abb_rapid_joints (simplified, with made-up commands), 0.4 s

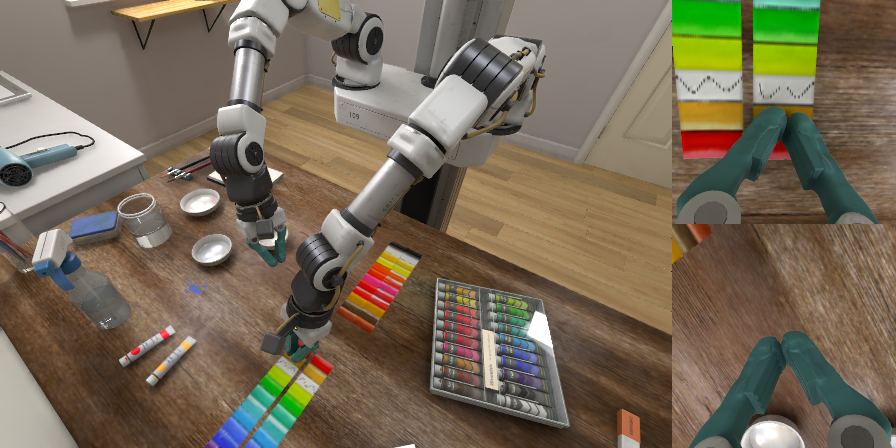R joints 6 57 29 79 -8 39 -60, 559 1 99, 9 34 -94, 97 -25 0, 0. L joints 8 72 22 65 -35 28 15, 641 120 18, 35 -6 -94, -17 -98 0, 0. Torso joints 632. Camera 790 324 552, -56 -44 -70, -62 79 0
T_ROB_R: MoveAbsJ [5.9,57.5,29.0,78.8,-8.4,38.8,-60.4], v10, fine, tool0;
T_ROB_R: g_MoveTo 0.0;
T_ROB_L: MoveAbsJ [7.5,71.8,21.9,64.8,-35.4,27.9,15.0], v10, fine, tool0;
T_ROB_L: g_MoveTo 0.0;
Set_torso [632.2];

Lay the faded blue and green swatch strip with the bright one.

T_ROB_R: MoveAbsJ [5.8,57.4,29.0,78.7,-8.4,39.0,-60.3], v10, fine, tool0;
T_ROB_R: g_MoveTo 58.3;
T_ROB_L: MoveAbsJ [10.4,62.1,22.6,74.9,-34.3,27.8,15.2], v150, fine, tool0;
T_ROB_L: g_MoveTo 55.9;
